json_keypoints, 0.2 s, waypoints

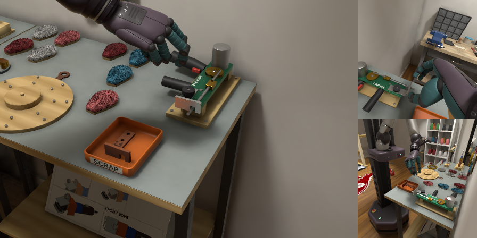R 535 -70 171, 44 -7 -89, 23 -96 18, 38, tips 15 20 124, 24 73 125, 6 73 125, -10 40 66, -22 39 59. Base. Camera 24 -483 519, 64 48 -60, 62 -79 4
{"arm": {"points": [481.6, -61.7, 277.8, 528.1, -42.1, 165.2, 541.4, -97.3, 175.9], "thumb": [15.3, 20.3, 124.1], "index": [23.7, 72.9, 125.2], "middle": [6.5, 73.3, 125.1], "ring": [-9.7, 39.9, 65.7], "little": [-21.8, 39.4, 59.1]}, "base": [0.0, 0.0, 0.000]}

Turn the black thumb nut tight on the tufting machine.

{"arm": {"points": [474.1, -64.9, 266.8, 517.8, -45.1, 153.1, 534.1, -99.5, 164.6], "thumb": [15.2, 19.6, 124.0], "index": [24.2, 72.8, 125.2], "middle": [5.7, 74.1, 124.5], "ring": [-9.8, 39.8, 65.7], "little": [-21.6, 39.5, 59.1]}, "base": [0.1, 0.1, 0.000]}
